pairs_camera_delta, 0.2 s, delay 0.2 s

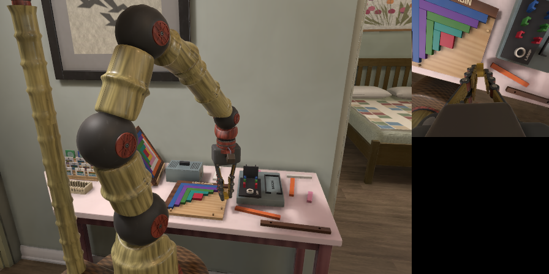R 70 198 1006, 2 95 32, 99 -7 15, 17. Base. Camera 596, -1 -94 -33

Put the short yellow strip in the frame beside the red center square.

position x=-47 y=-4 z=+41 rotation rx=+0.6 ry=+15.0 rz=+5.6 grip=-6 | base forward=+0 left=+0 turn_left=+0.0
